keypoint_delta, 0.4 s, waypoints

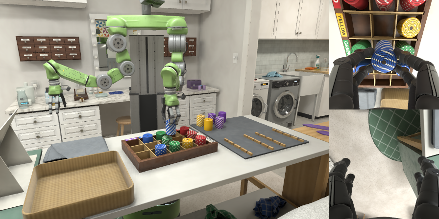R -667 357 1318, 0 100 0, 12 0 -99, 126, tips 18 -74 147, 18 74 147, -18 74 147, -18 -74 147. L 28 370 1078, 1 100 1, 45 0 -89, 35, tips 19 25 146, 18 -26 146, -18 -24 146, -18 24 146. Base. Camera 535, 0 27 96, 100 1 0

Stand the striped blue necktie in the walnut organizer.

R500500500500500500500500500t500500500i500500500m500500500r500500500 L412517459492499512505499485t500491497i500513496m500512497r500487496 B500500500
